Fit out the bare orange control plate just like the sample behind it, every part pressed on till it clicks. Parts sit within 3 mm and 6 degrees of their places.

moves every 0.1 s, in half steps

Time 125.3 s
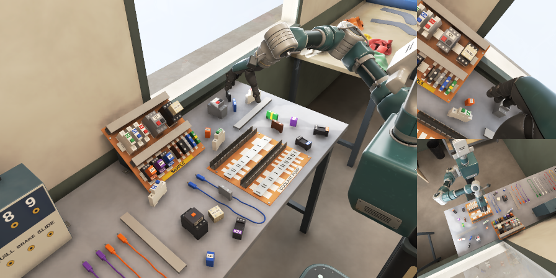C541 R528640471500600500425500567096t515488623i521606624m504606625r487607622l472604602e613613501

R500500496
Rm500498500
Ri498500500m500481499r500489501l500498501
R501498498i496500500m500456485r500458494l502476507
Ri495500500m502445462r502436467l506446496
Rm502458456r503449447l507439468
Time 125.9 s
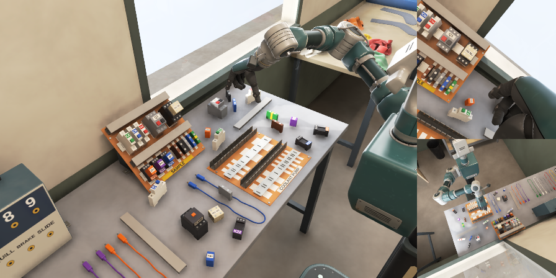C541 R528640471500600500425501567076t515488623i517605624m505553600r488550603l476563606e613613501

Ri498500500m502482468r502476456l504462454
Rl502488463
Rm500499494l500500483
Rm500500496r500501495l501500494
Rr500500498 B504500500
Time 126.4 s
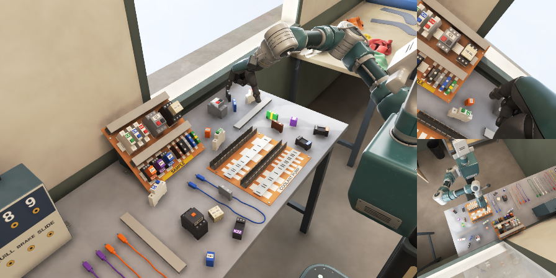C541 R528640471500600500425500567072t515488623i516605624m506544575r490540568l479539560e613613501

Rr500500498 B514501500
Rr500500499 B526503500
B534504501
B535503501
B528502501
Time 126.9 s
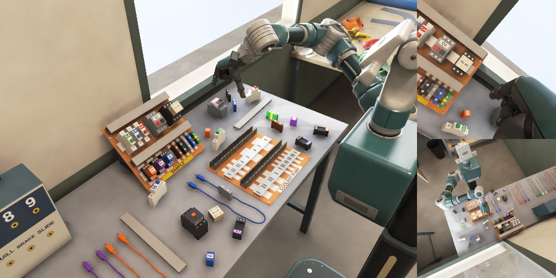C541 R516641480501600499425501566072t515488623i516605624m506544575r490540567l479539559e602613509

B515501500
hold
hold
hold
hold
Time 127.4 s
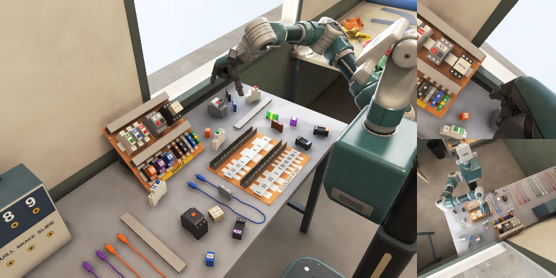C541 R516640480500600500425500567072t515488623i516605624m506544575r490540567l479539559e600613511

hold
hold
hold
hold
hold
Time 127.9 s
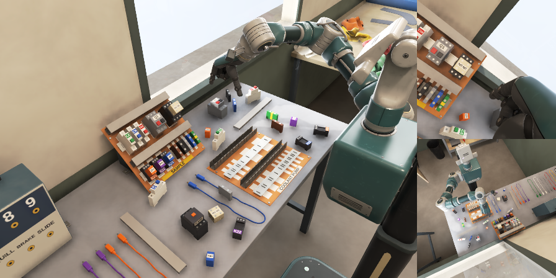C541 R515640481500600500425500566072t515488623i516605624m506544575r490540567l479539559e599613511

R498502495497500501500
R494506493490502502500
R492512489482504505500
R490516484472506507500e507516508
R486518478464508510500e511518510
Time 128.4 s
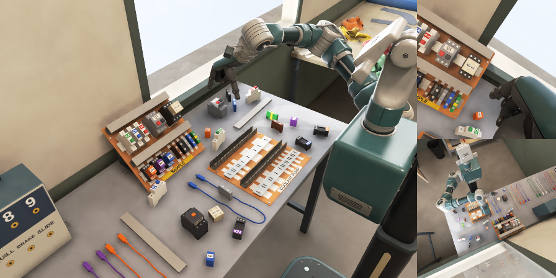C541 R513643478496599484427508568072t515488623i516605624m506544575r490540567l479539559e600616512

R482518474455512510500e509530513
R479518470446516512500e511536514
R476514471435520511500e516542517
R476506471426526511500e516550517
R472498476417532511500e523552517
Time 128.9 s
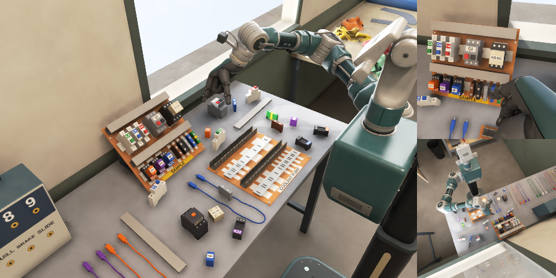C541 R506645469479574436438541567072t515488623i516605624m506544575r490540567l479539559e603625516

R468490483409536510500e524556516
R467478500401542508500e533558515
R466470519394548505500e535564515
R466464544386552501500e538562514
R467462575378556500500e542564509
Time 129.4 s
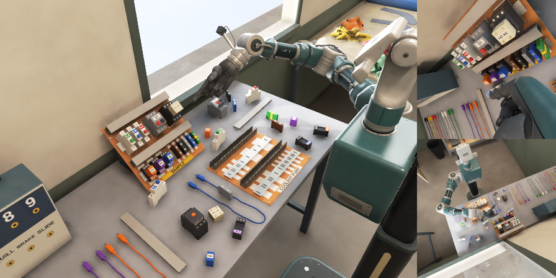C541 R496636474443496418457586526072t515488623i516605624m506544575r490540567l479539559e611639519

R472470611371560496500e546566506
R482482644365562495500e554566503
R495500673362564496500
R507510690364564502500
R514500684376560514500
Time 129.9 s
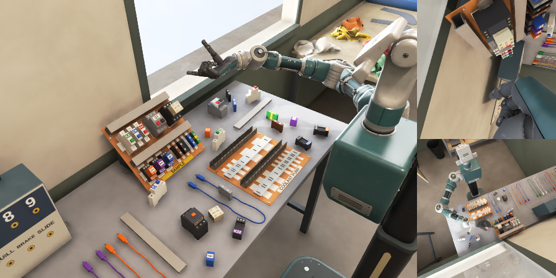C541 R493632520418443507449567447072t515488623i516605624m506544575r490540567l479539559e624655520

R515476660394556527500
R517460641408552536500
R526466632413550538500
R537490631414552537500
R550518628415552535500
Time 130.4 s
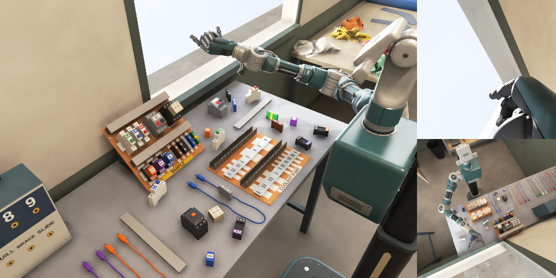C541 R501628562456463582412497452072t515488623i516605624m506544575r490540567l479539559e623664518

R560546617413550534500e473546483
R565572602414550532500
R567594583415548526500
R567606563417548525500
R564598546422548525500
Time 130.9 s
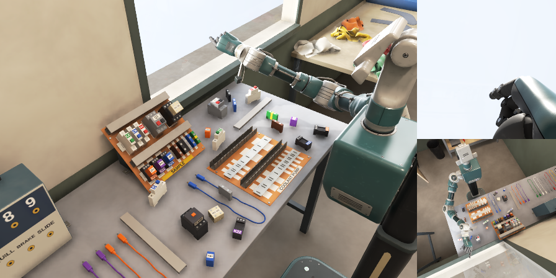C541 R521654586500531595410458513072t515488623i516605624m506544575r490540567l479539559e618674514

R560568533428548530500
R551522524435550538500e441506485
R543494516440552542500e426496483
R534490503444550540500e424486482
R527500491447544537500e433484483
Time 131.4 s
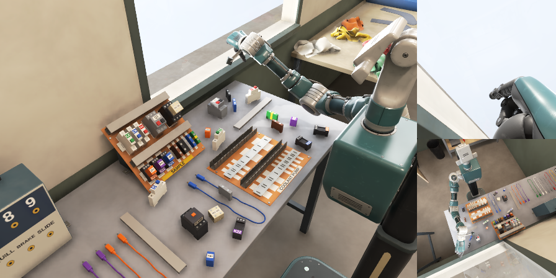C541 R534662590515580558445458572072t515488623i516605624m506544575r490540567l479539559e604675510

R517508479449540533500e440484482
R508514473451534528500e443482484
R503516466456530523500e449484482
R499516464460524519500e459484485
R497514465464520514500e466482488
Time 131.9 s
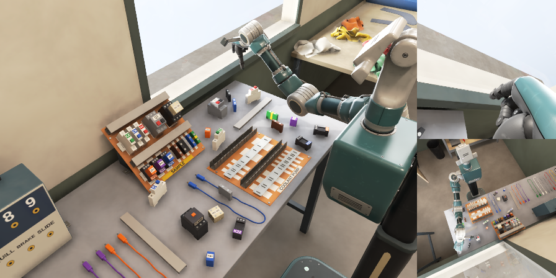C541 R535668581504598517476484596072t515488623i516605624m506544575r490540567l479539559e591672506

R498512468471516510500e472488489
R496510471477512507500
R497508479482508505500
R498502486490506502500
R500500491
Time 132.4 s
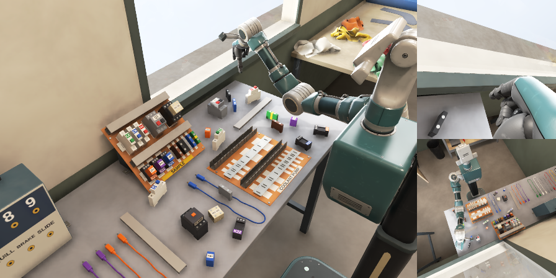C541 R534670576500600501485499599072t515488623i516605624m506544575r490540567l479539559e586670504

R500498496500500500500
hold
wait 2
R500498496
R499502497t500504501i500497501
R492512503t500509501i500491501
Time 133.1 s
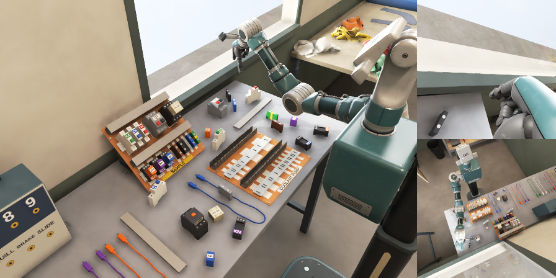C541 R534670575500600501485499599071t515489623i516605624m506544575r490540567l479539559e586670504

R483528512t500511501i500489501
R467554522t500513500i500488500
R459574529500500500500t500512500i500489500
R464578525t500509501i500490501m500500499r500500499
R476564517500500500500t500503500i500498500
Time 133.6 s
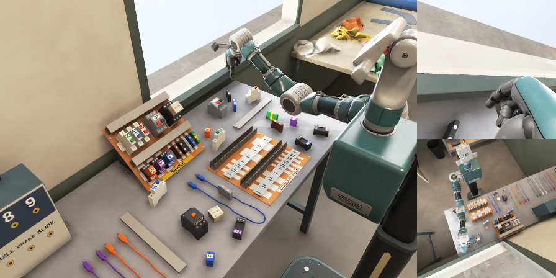C541 R526685582501600500485500599043t515507624i516586625m506544575r490540567l479539559e583669502

R488540506t500508500i500493500
R496516500t501521498i501480498m500500498r500500497l500501498
R500504496t499500500i499500500m500499500r500501500l500501500
R502500496i499507500l500500501
Rt499488500r500500501
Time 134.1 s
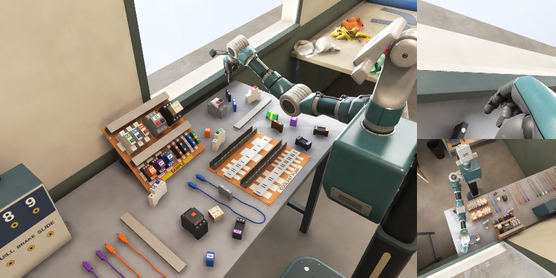C541 R525691583501600500485500599033t515513625i515581626m506543574r490540566l479539559e583670502

Rm500500501
hold
hold
R501496494
hold
R501496494
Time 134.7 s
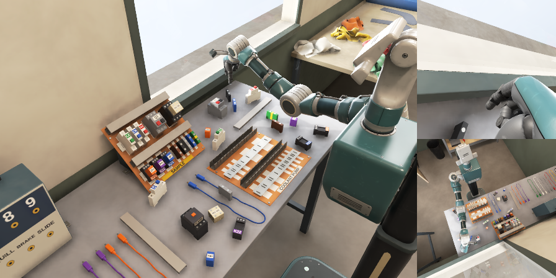C541 R525690583500600500485500599041t515508624i515585625m506543574r490540566l479539560e583670502

hold
R502498496
hold
R502500496
R502504496500498500500
R502514496500494500500
R504524497500492500500
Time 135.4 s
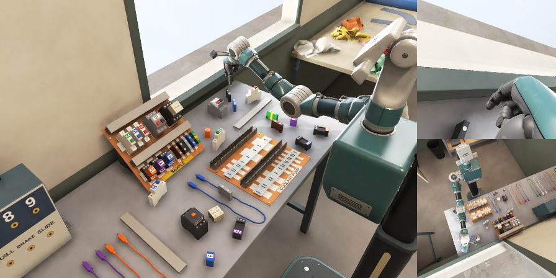C541 R525692582501600500482500598041t515508624i515585625m506543574r490540566l479539560e584671501

R504534497500492500500
R504536497
R502536496
R500538496
R499538497
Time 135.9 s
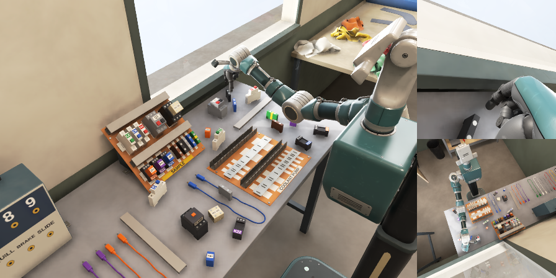C541 R525702582500600500479500598041t515508624i515585625m506543574r490540566l479539560e586676500

R501538498
R502534496
R500530496
R500520496
R501512498
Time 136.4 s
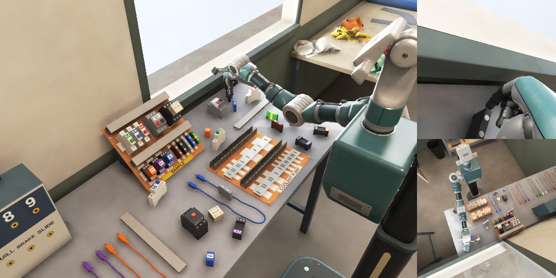C541 R525710582500600500480500598041t515508624i515585625m506543574r490540566l479539560e587679499

hold
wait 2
R500498496t500507500i500495500
R500500496
Ri500495500
Rt500504500i500495500
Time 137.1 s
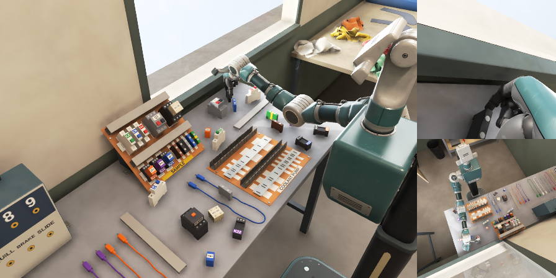C541 R525711582500600500480500598032t514514624i515580625m506543574r490540566l479539560e587680499

Rt500501500i500497500
Rt501507499i501492499m500500498r500500498l500500498
Rt502514498i502486498m500500497r500500497l501500497
Rt502516498i502485498m500500497
R502490496t501517498i501484498m500500497r500500497l501501497
R502478496m500500497r500500497
R501460498i501483498m500500497l500500498
R501448498m500500497r500500497l500500498
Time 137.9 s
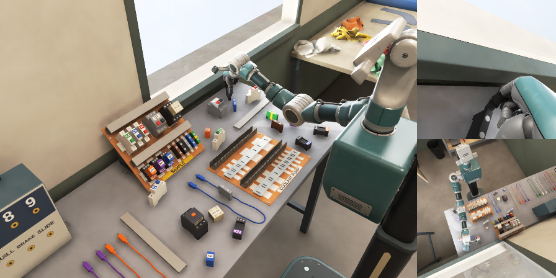C541 R525707582501600500479500598030t515515624i515579625m506543569r490540561l479540555e586678499

R502456496
R502472496m501500497r500501497l500501498
R500486496
Rm500500497r500501498l500501498
hold
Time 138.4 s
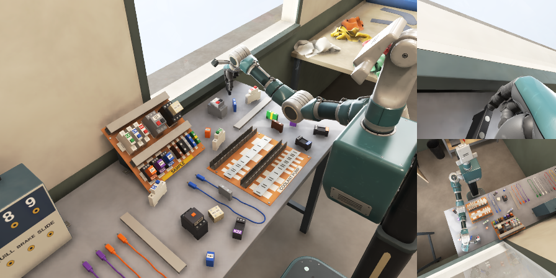C541 R525701582500600500480500598030t515515624i515579625m507543565r490541558l478541552e586676500

hold
Rt500516497m500501499r500501499l500501499e506494507
Re520488518
Re529484527
Rm500501499r499502499e531480528
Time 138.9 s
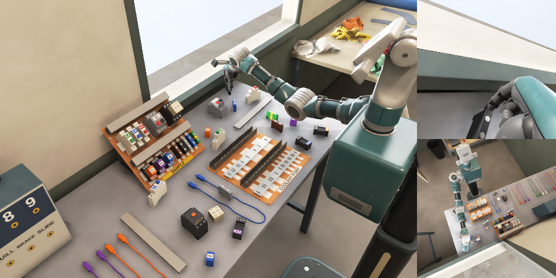C541 R525701582501600500480500598031t515515624i515579625m506544563r490542556l478542551e589675503

Re527478526
Re526474525
Re524472525
Re523470522
Re521468521
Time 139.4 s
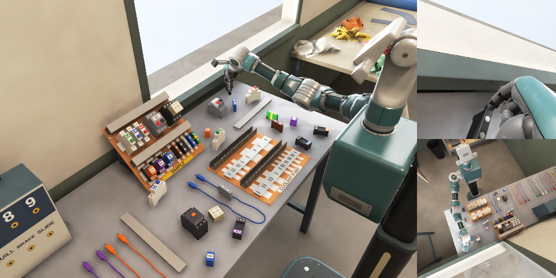C541 R525701582501600500480500598031t515515624i515579625m506545562r490543556l478542551e597669510

Re519466520
Re516466518
Re513466515
Re511462514
R500496496e509458513
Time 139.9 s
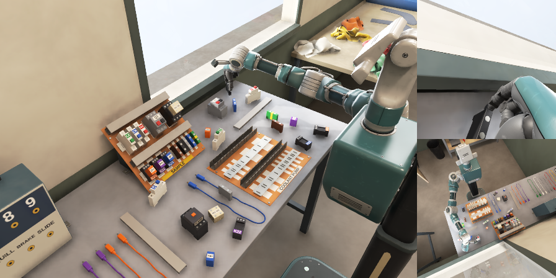C541 R525701583501600500480500598031t514515624i515579625m506545562r490543556l478542551e602660515

Re506462510
Re503464508
R499498497500498500500e502464505
Re500462504
R502498496e496462505
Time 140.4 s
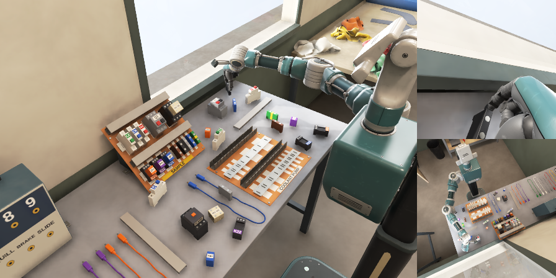C541 R525701583501600500479500598031t514515624i515579625m506545562r490543556l478542551e604650517

Re495464502
Re496474500
hold
hold
hold
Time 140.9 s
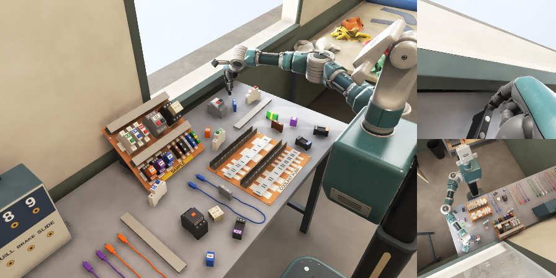C541 R525701583500600500479500598031t514515624i515579625m506545562r490543556l478542551e604644518

hold
R502486490500496500500
R506472483500488500500
R514462467500470500500
R522460449500452500500
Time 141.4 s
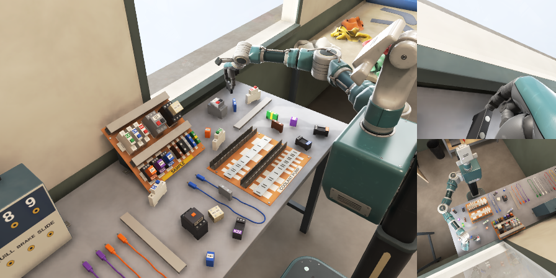C541 R527696578501600500465500594031t514515624i515579625m506545562r490543556l478542551e610642519

R527472433500440500500
R529488425500434500500
R530498423500430500500e582504506
R529500425500430500500e572500501
R529498425500430500500
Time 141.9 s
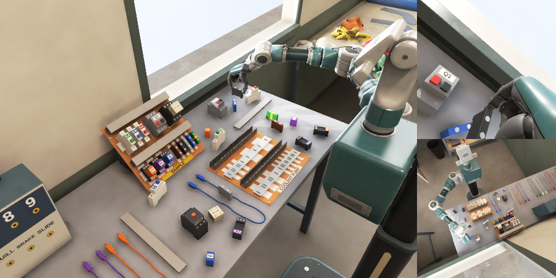C541 R535693560501600501418500558031t514515624i515579625m506545562r490543556l478542551e632642521

R528500423500430500500
R530500423500430500500
R529500425498430499500
R529500425498430499500
R527498424498430499500
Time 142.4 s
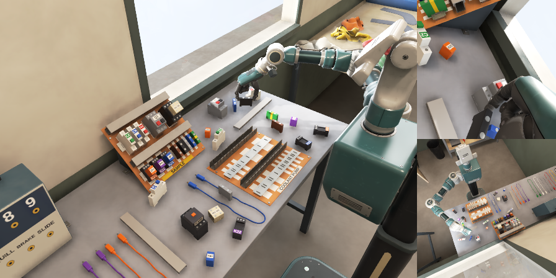C541 R542693541501600501400501499031t514515624i515579625m506545562r490543556l478542551e644645520

R528500423500430500500
R529500425500430500500e510504498
R530500423498430499500
R527498424498430499500
R528500423498430499500
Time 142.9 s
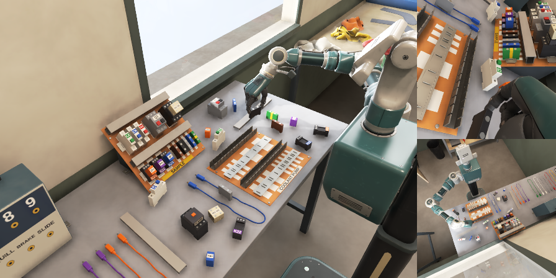C541 R550693522500600502420501440031t514515624i515579625m506545562r490543556l478542551e646646520

R527500424498430499500
R530500423498430499500
R528500423500430500500e476502504
R530500423501430498500e476500504
R527500424501430498500e471502504
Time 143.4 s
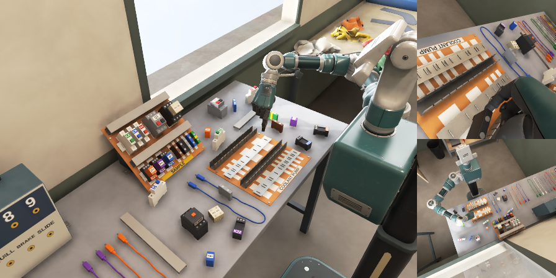C541 R557693503499600501470501405031t514515624i515579625m506545562r490543556l478542551e642647520

R527500424498432499500e465506503
R527500424498432499500e465504503
R529500425501432498500
R529500425501430498500
R530500423501430498500
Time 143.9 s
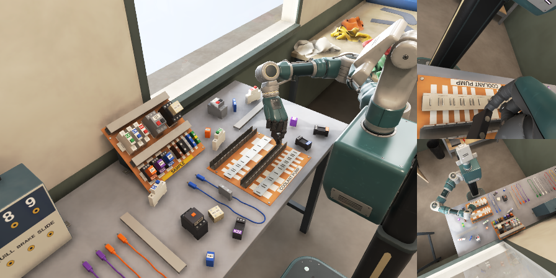C541 R565693484499600501532501405031t514515624i515579625m506545562r490543556l478542551e633649521

R529502425500432500500
R527514429500438500500e454506498
R523530438499444497500
R518550453499458497500
R510562469500474500500
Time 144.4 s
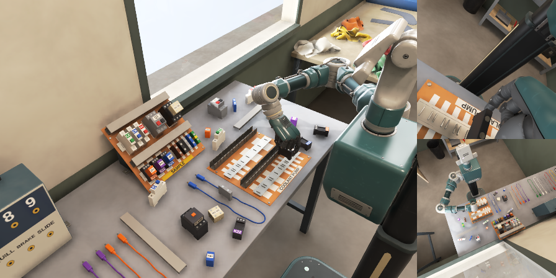C541 R571701468500600500573500432031t514515624i515579625m506545562r490543556l478542551e621652520

R505548485500488500500
R503526493
R502510496500500500500
hold
hold
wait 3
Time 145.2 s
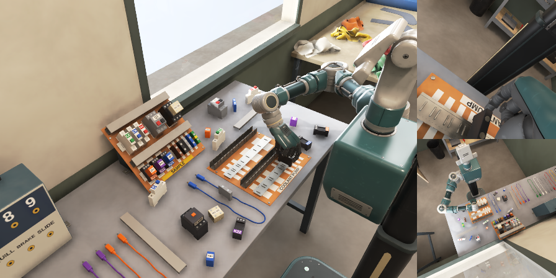C541 R571707467499600500575500434031t514515624i515579625m506545562r490543556l478542551e620656520

R498500499
hold
hold
hold
R500502500499500497500
R500504504501498494500
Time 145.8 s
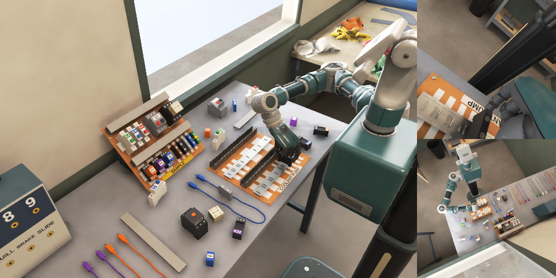C541 R571707468501600499575499434031t514515624i515579625m506545562r490543556l478542551e619656520

R501506503
R500508500
R501508498500500500500
R499508497
hold
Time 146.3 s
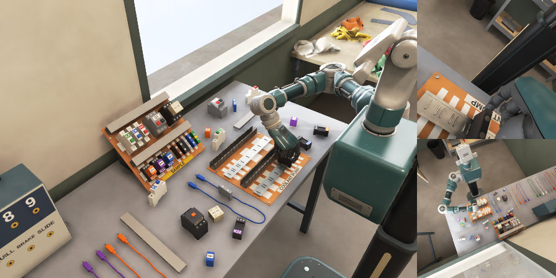C541 R571709468502600500576498435031t514516624i515579625m506545562r490543556l478542551e619657519

R499502497
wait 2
Rt501508499i501491499
R501498498t500501500i500500501
Rt500499500i500501500
Rt500498500i500501500
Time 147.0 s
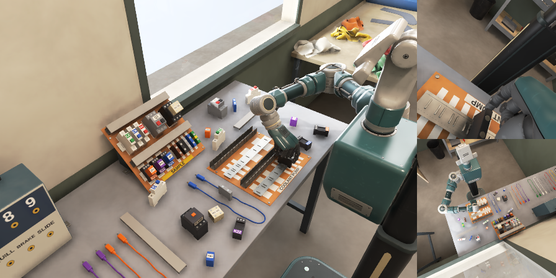C541 R571709468502600500576498435033t514515624i514581626m506545562r490543556l478542551e619657519

Rt500498500i500501499
R499498497t500497500i500502500
R499488497t500496500i500503500
R499476497i500502500m500499503r500499502l500499501
R500472496499498502500t501498500m500499506r501496503l501497503
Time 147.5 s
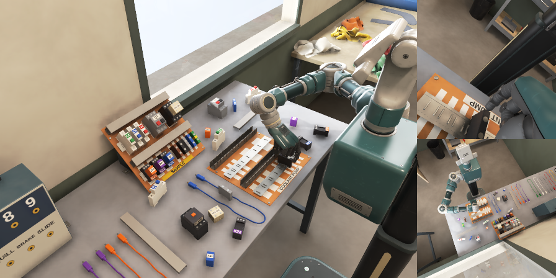C541 R571707469502600500576498435039t514510624i514584626m506545563r490543556l478542551e619656519

R498476495498498504500r500499505l500499504e501486503
R499486497499498502500m500500506r500499504l501499503e501488503
Rm500500506r500501505l501499506
Rr500499505
Rm500500503r500499504
